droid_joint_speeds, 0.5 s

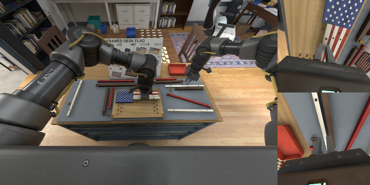R joints 96 33 -125 75 -60 13 43, 599 -357 68, 0 0 -100, -100 -1 0, 17. L joints 92 -7 -111 93 -71 -6 101, 462 -32 72, 12 1 -99, 99 2 12, 12. Torso joints 796. Base. Head 0 56. Camera 121 -1 640, 56 0 -83, 0 -100 0

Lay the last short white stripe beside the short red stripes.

[0.00, 0.00, 0.00, 0.00, 0.00, 0.00, 0.00, 0.84, -0.02, -0.01, -0.01, -0.03, 0.01, -0.01, -0.02, 1.00, 0.000, 0.000, 0.000, 0.000, 0.00, 0.00]
